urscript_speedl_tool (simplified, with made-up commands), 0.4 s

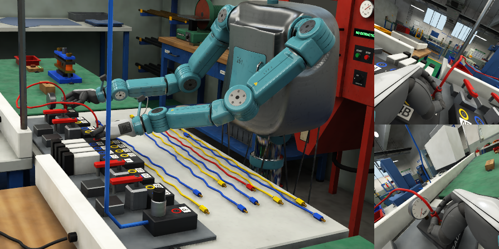R -442 560 2100, -62 39 -68, -74 0 67, 3, tips 18 33 107, 19 58 108, 6 45 64. L -272 561 1780, -78 39 49, 54 0 84, 3, tips 18 -34 106, 18 -58 107, 7 -45 64. Base. Camera 633, 2 28 96, 100 -6 0

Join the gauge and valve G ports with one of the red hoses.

right: speedl(in_tool([-0.014, -0.006, 0.005, 0.00, 0.00, 0.00]), a=5)
right: rq_move(255)
right: set_thumb([0.005, 0.030, -0.017])
right: set_index([0.005, -0.027, -0.019])
right: set_middle([0.000, 0.002, -0.004])
left: speedl(in_tool([-0.013, 0.002, 0.008, 0.00, 0.00, 0.00]), a=5)
left: rq_move(254)
left: set_thumb([0.003, -0.030, -0.020])
left: set_index([0.005, 0.025, -0.019])
left: set_middle([0.000, 0.000, 0.000])
set_base([0.000, 0.000, 0.000])
